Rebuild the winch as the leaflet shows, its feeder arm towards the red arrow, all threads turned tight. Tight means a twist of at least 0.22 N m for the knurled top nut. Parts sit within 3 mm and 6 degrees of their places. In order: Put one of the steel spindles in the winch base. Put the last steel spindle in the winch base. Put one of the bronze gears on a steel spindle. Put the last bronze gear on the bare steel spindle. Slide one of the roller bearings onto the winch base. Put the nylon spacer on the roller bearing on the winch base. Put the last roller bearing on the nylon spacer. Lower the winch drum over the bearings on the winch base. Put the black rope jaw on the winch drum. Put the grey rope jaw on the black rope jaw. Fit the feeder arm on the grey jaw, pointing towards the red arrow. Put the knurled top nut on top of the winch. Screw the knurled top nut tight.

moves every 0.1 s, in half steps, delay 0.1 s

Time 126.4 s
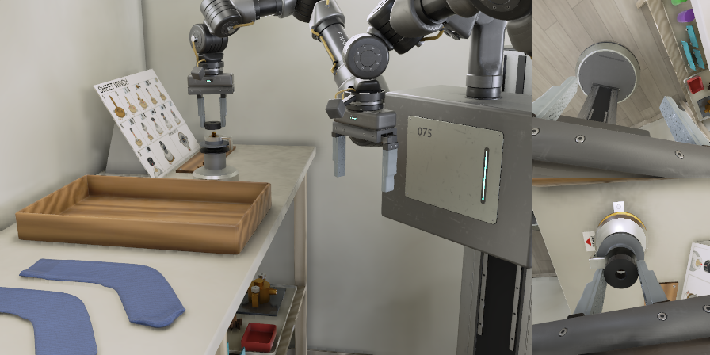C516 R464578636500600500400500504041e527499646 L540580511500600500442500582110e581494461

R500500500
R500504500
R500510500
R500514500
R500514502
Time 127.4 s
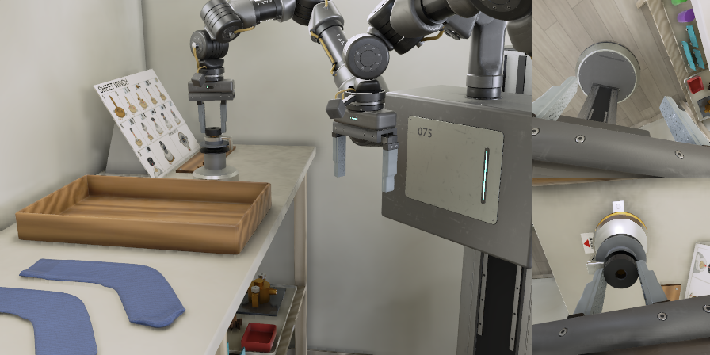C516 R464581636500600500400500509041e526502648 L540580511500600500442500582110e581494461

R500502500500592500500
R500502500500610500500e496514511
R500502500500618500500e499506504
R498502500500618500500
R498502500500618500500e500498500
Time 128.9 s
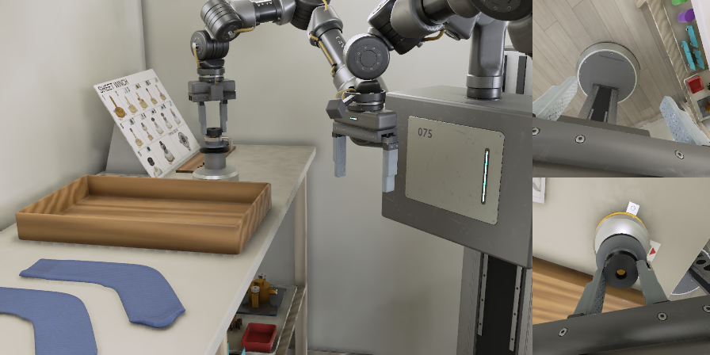C516 R464582636500600500598500518041e525504650 L540580511500600500442500582110e581494461

R498500502500618500500e499496496
R500500502500618500500
R500500502500618498500e500498498
R500500502500618498500e500498498
R500500502500616500500
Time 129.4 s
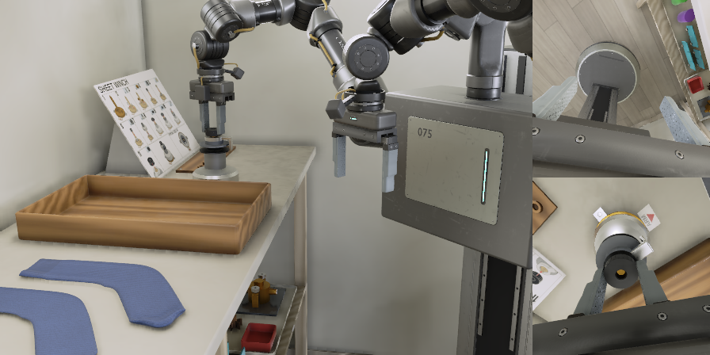C516 R464582636500600500567500426041e525504650 L540580511500600500442500582110e581494461

R500500502500616498500e500498498
R500500502500618498500
R502500502500618500500e498504502
R502500502500606500500e502498498
R502500502500584500500
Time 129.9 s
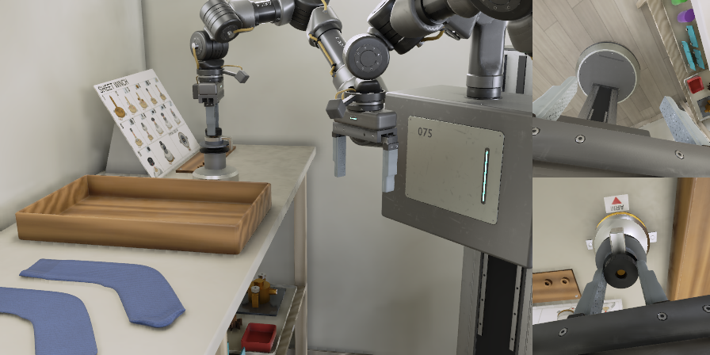C516 R464582636500600500473500404041e525504651 L540580511500600500442500582110e581494461

R502500500500554500500e500498498
R502500500500526498500
hold
R502500500500500500500
hold
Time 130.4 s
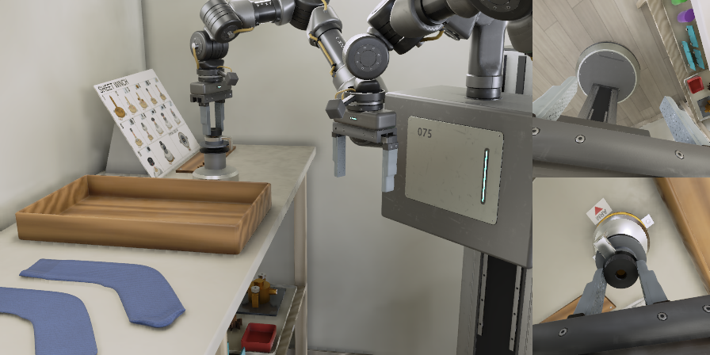C516 R464582636500600500443500418041e525504650 L540580511500600500442500582110e581494461

hold
R502500500500478500510
R502500500500454500500
R502500500500424500500
R500498500500402500500
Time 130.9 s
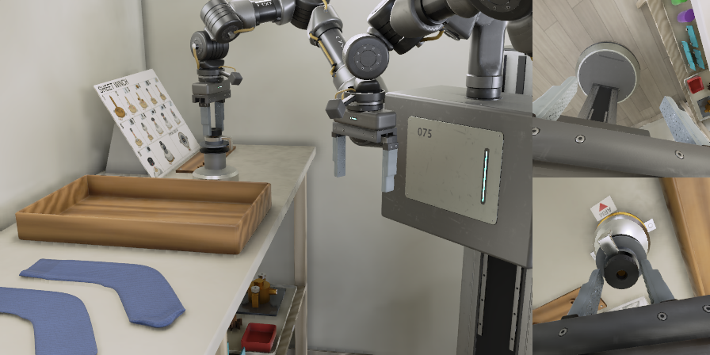C516 R464582636500600500469500405051e525503650 L540580511500600500442500582110e581494461

R500498500500392500500
R500500500500390500500e501494494
R500500500500390500500
R500500500500390500500e500500500
R500498500500388500500e500502502
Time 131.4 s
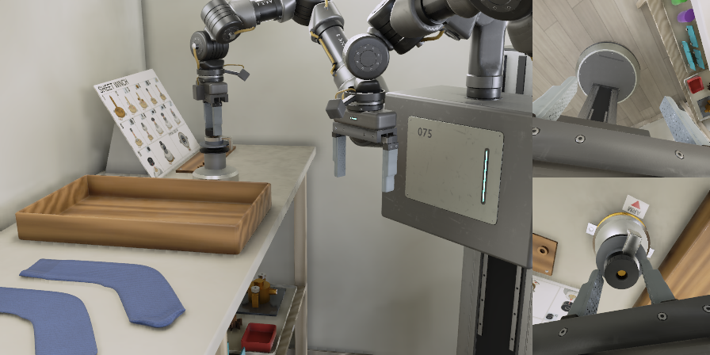C516 R464582636500600500550500413051e526501648 L540580511500600500442500582110e581494461

R500500498500388500500
R500500500500390500500e500500500
R502500500500390500500
R500500500500390500500e499504506
R500498500500390500500e499504504
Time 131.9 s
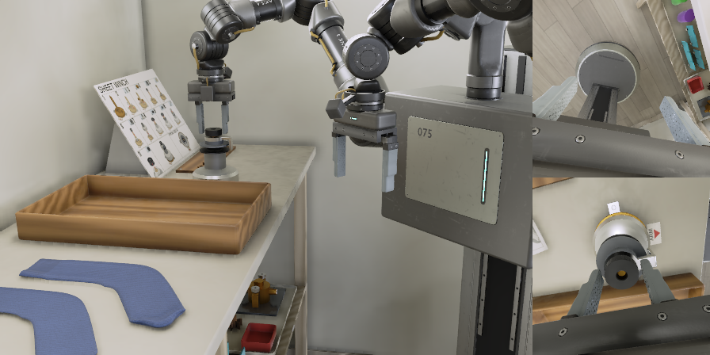C516 R464582636500600500600500501051e526501647 L540580511500600500442500582110e581494461

R500500500500388500500
R500500500500390500500e502502502
R502498500500390500500
R500498500500390500500e502498500
R500500500500388500500e500502502
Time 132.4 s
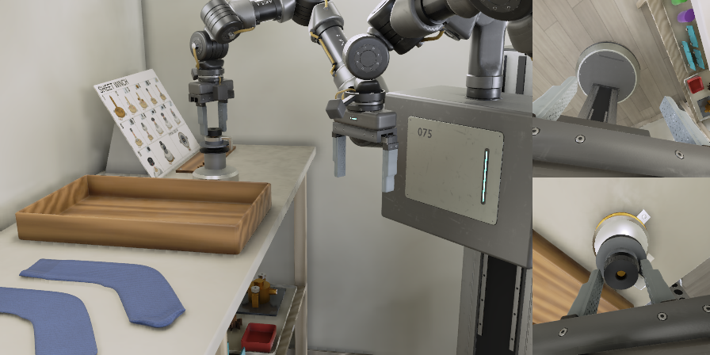C516 R464582636500600500564500577051e526501648 L540580511500600500442500582110e581494461

R500500498500388500500
R500500500498388500500e502502502
R500498500500390500500e501502504
R502500500500390500500
R500500500500390500500e500500502
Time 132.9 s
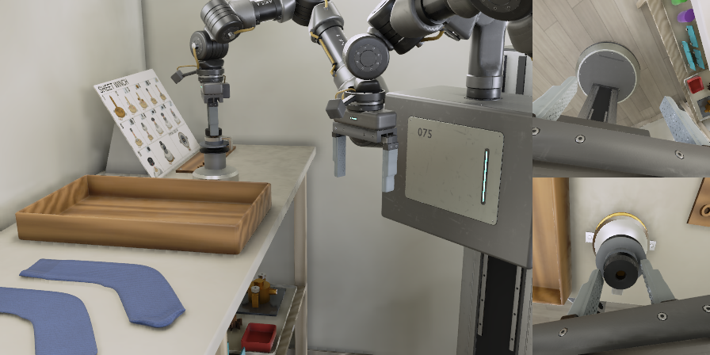C516 R464582636500600500464500593051e526501647 L540580511500600500442500582110e581494461

R500500500500390500500
R500500500498392500500e502498498
R502500500500412500500e501504504
R502500500500438500485
R500500500500486500500
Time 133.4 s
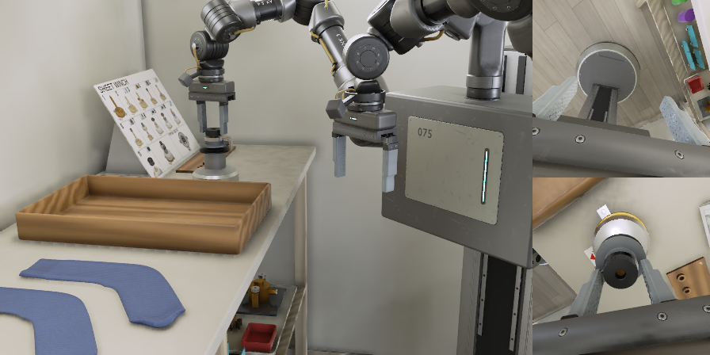C516 R464582636500600500408500539051e526501648 L540580511500600500442500582110e581494461

R500498500500534500500
R500498498500578500500
R498498500500604500492
R498498500500618500500e497508507
R498498500500622500500
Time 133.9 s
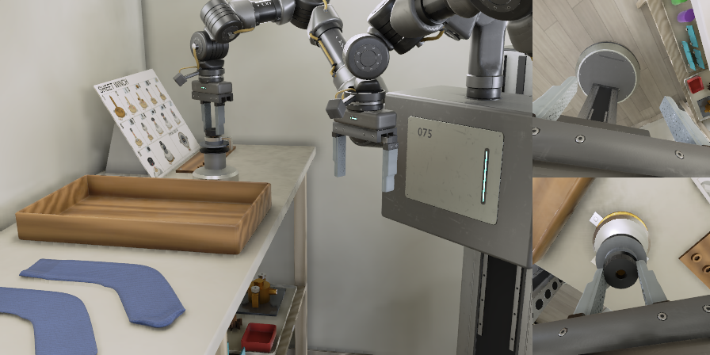C516 R464582636500600500448500586040e525504650 L540580511500600500442500582110e581494461

R498498500500622500504e500500500
R498498500500622500500e500496498
R498498500502622500500
R498498500502620500500e501496496
R498498502500622500500
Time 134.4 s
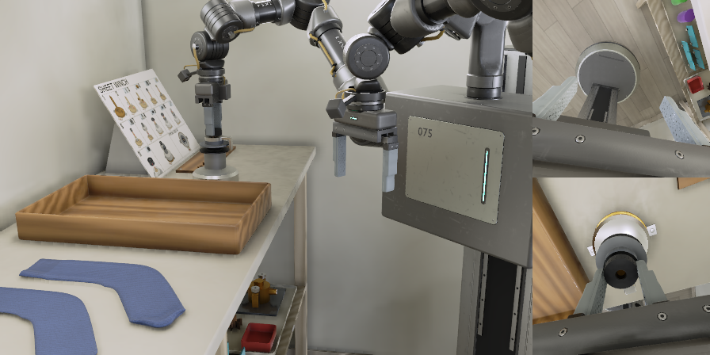C516 R464582636500600500547500588040e525504651 L540580511500600500442500582110e581494461

R498498502502622500500e501496496
R498498502502622500500e499496496
R498498502502622500500
R498498502502622500500e499496496
R498498502500620500500e499496496
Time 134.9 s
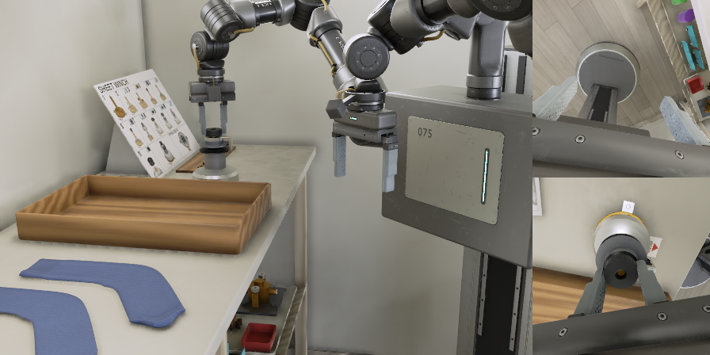C516 R464582636500600500600500504040e525505651 L540580511500600500442500582110e581494461

R498498502500622500500e501492492
R500498502500622498500e499496494
R500498502500622498500
R500498502500622498500e500498498
R500498502500622500500
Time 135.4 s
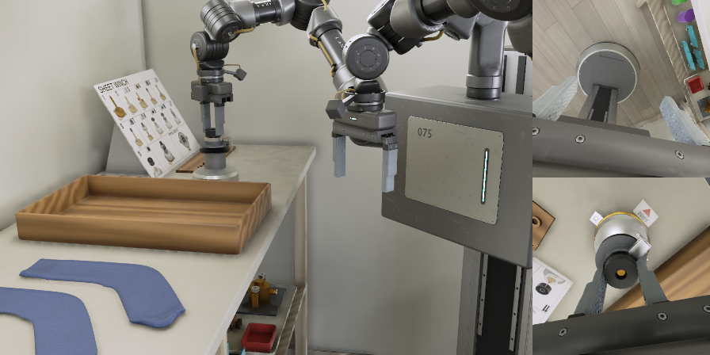C516 R463582636500600500553500415040e525504651 L540580511500600500442500582110e581494461

R502498502500620500500e500500500
R502498502500620498500e501496496
R502498502500616500500
R502498502500598500500
R502498500500572500500
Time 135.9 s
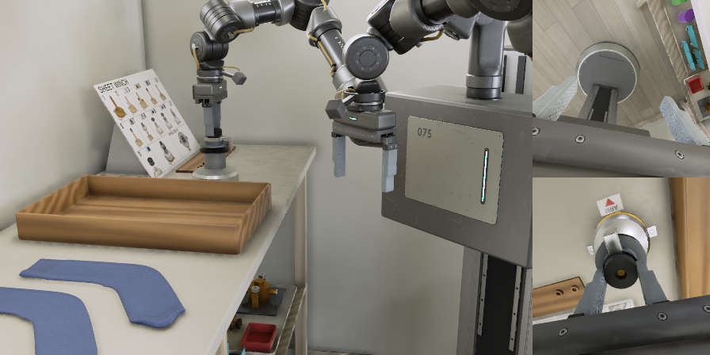C516 R463582636500600500459500409040e525505651 L540580511500600500442500582110e581494461

R502498500500540500500
hold
hold
hold
R502498500500476500510e504490491
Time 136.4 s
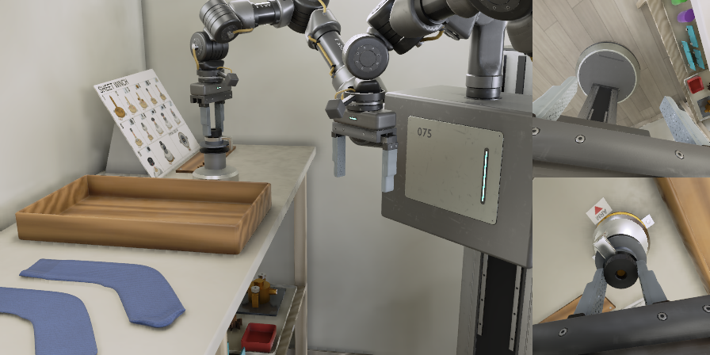C516 R463582636500600500444500417040e524506652 L540580511500600500442500582110e581494461

R502498500500450500500
R502498500500418500500
R500498500500394500500
R500500500500384500500
R500500500500382500500
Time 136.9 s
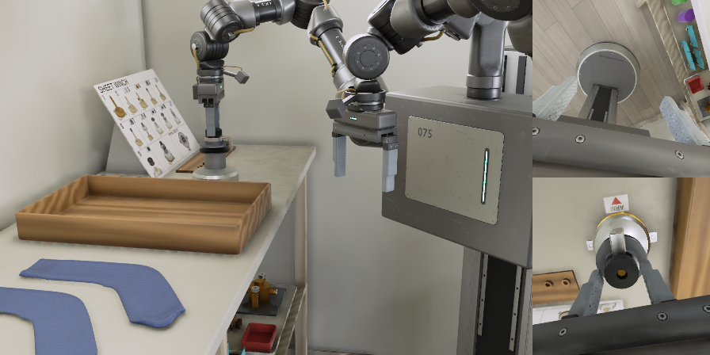C516 R464582636500600500501500400050e525503650 L540580511500600500442500582110e581494461

R502500500500380500500e503494495
R502500500500380500500
R500500500500380500500e499504504
R500500500500380500500
R500500500500380500500e502498498
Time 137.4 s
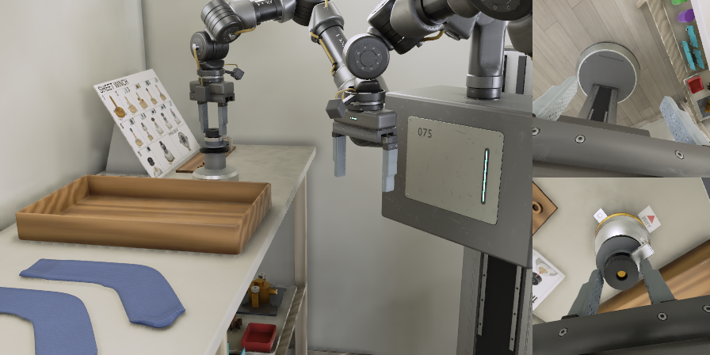C516 R464582636500600500586500450050e526501648 L540580511500600500442500582110e581494461

R500498500500380500500e500500500
R500498500500380500500
R500500500500380500500e499504504
R502500500500380500500
R500500498500380500500e501504504
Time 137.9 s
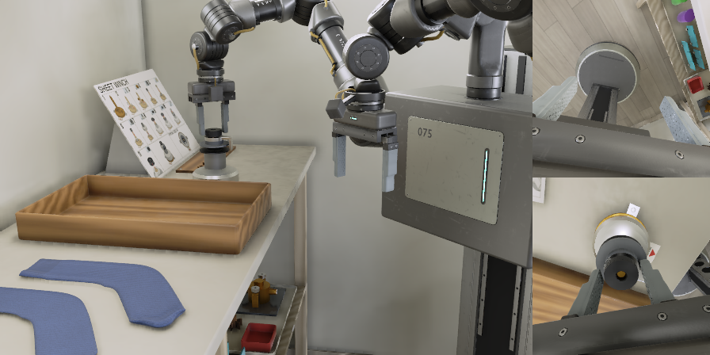C516 R464582636500600500582500557050e526502648 L540580511500600500442500582110e581494461

R500498500500380500500e500500502
R500500500500380500500
R500500500500380500500e502500502
R502500500500380500500
R500498500498382500500e501504504
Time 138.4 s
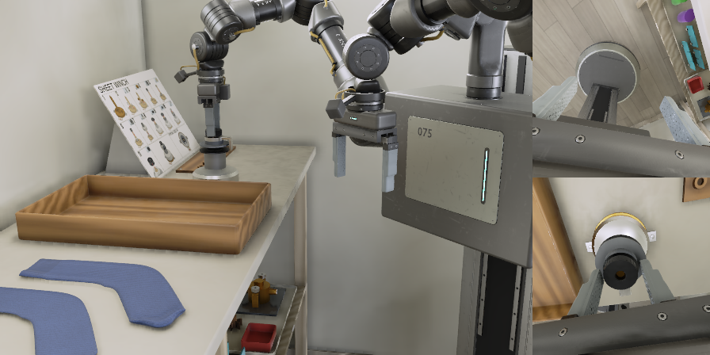C516 R464582636500600500502500600050e526501647 L540580511500600500442500582110e581494461

R500498500500382500500e500502502
R500500500500380500500
R500500500500384500500e500502502
R502498500500402500500
R500500498498432500485
